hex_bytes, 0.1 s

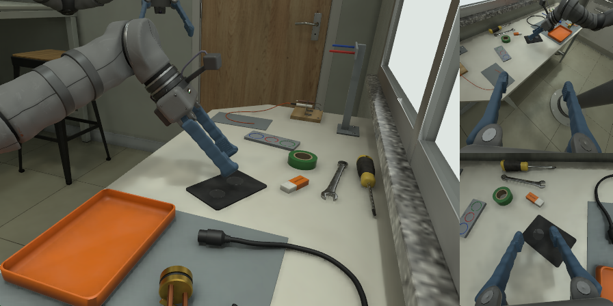R 9 269 573, 65 76 -1, -1 0 -100, 60. L -173 86 993, 25 61 -75, -96 2 -30, 124. Camera 318, 2 41 91, 100 -5 0

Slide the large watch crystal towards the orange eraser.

800800800800800800843800800800800800800000
